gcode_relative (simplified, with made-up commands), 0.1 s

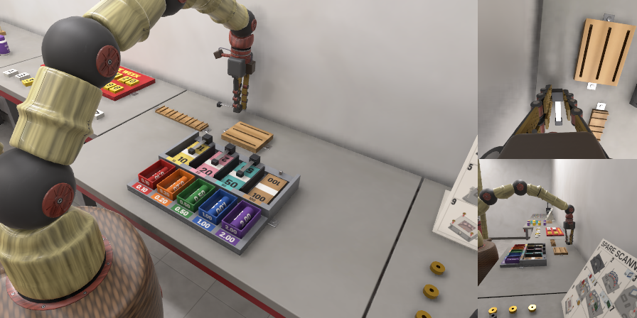R 667 426 46, 1 1 -100, -81 -58 -1, 23. Base. Camera 93 -507 630, 43 68 -60, 86 -51 4

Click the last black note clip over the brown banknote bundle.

G91 G1 X-3.4 Y-14.9 Z14.4 A0.0 B0.0 C3.5 S13.1
